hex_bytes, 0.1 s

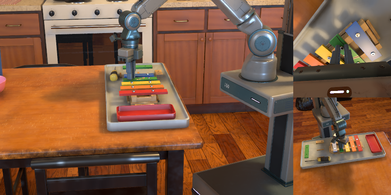R -66 549 1671, 0 100 0, 53 0 85, 10. Camera 630, 0 36 93, 100 1 0

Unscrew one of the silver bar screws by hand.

7FF80080080380894FD21
